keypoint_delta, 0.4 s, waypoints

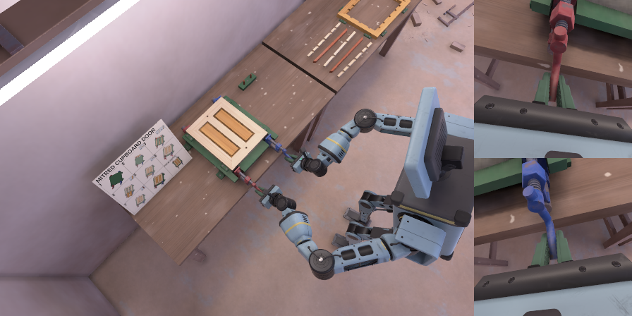R 226 1523 597, -57 64 52, 67 0 74, 13. L 64 1521 417, -57 64 52, 67 0 74, 13. Base. Camera 2360, -3 93 37, 100 3 0

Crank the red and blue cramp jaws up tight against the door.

R464454463503500503497500496 L464457462496500495502500502 B500500500
